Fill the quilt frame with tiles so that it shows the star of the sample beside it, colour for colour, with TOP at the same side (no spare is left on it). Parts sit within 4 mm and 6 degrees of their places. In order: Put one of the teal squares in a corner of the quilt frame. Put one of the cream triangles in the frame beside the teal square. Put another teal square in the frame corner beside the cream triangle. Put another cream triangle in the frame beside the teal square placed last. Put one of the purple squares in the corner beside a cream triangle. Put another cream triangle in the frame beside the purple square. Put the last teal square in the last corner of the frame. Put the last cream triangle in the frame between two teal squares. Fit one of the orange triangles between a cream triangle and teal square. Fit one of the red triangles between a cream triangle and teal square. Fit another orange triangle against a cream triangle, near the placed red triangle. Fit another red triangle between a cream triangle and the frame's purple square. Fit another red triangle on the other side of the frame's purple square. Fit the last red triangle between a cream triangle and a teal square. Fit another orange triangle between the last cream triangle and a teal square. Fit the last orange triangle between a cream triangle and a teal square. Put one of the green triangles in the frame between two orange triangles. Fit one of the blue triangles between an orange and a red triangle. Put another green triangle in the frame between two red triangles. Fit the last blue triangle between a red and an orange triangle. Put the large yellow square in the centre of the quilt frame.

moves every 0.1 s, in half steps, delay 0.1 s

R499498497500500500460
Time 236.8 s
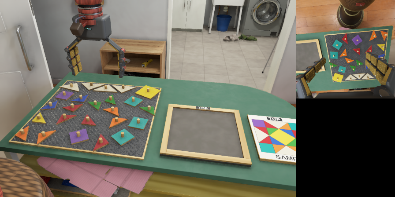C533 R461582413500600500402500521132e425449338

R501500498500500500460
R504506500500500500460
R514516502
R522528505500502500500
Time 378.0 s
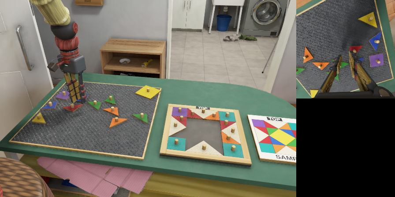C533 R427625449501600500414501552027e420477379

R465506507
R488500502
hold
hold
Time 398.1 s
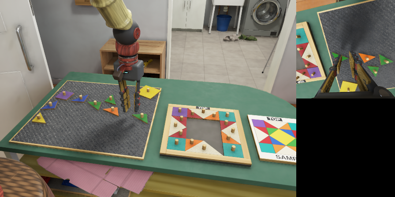C533 R480624433501600500405501531027e447477370

R407512560502498501500
R436510538
R465506520
R489500506
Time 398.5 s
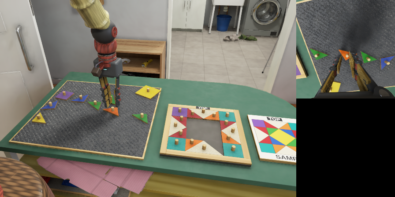C533 R463627444501600500405501530027e437480377

hold
Re509504515
hold
hold
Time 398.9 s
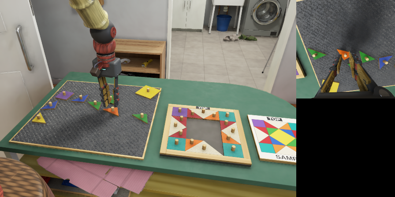C533 R462627444500600500405500530027e437480378

R501512498
R502526496
R502530496
R502520501
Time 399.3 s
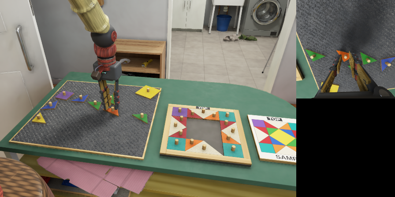C533 R462631444500600500405500530027e438481380

hold
R499500497
hold
hold
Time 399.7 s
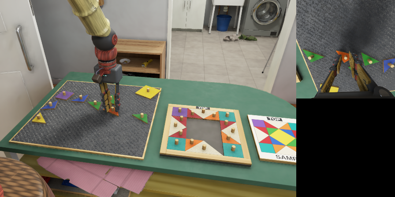C533 R462633444500600500405500530027e438483381

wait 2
R501498498
R503498499
hold
R501496498
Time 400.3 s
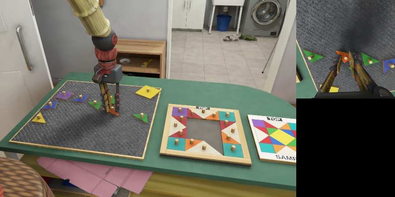C533 R463633444500600500405500530027e438484381

hold
hold
R499496497500500500482
hold
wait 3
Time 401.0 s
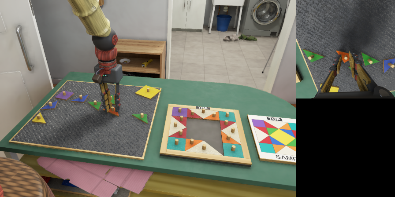C533 R463633444500600500405500530025e438483381

hold
hold
hold
hold
